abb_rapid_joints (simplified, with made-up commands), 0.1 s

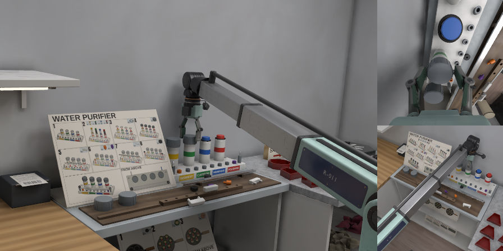R joints 11 102 259 259 0 -102 -115, 991 -181 147, 0 0 -100, -97 -25 0, 64. Torso joints 546. Base. Camera -327 943 495, 75 -64 -17, -64 -77 6
MoveAbsJ [10.9,101.7,259.3,259.3,0.0,-101.7,-115.3], v10, fine, tool0;
g_MoveTo 64.1;
Set_torso [546.1];
Set_base [0.0,0.0,0.0];

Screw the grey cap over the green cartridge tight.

MoveAbsJ [10.9,101.7,259.8,259.8,0.0,-101.6,-108.8], v20, fine, tool0;
g_MoveTo 24.1;
Set_base [-0.2,0.0,0.0];
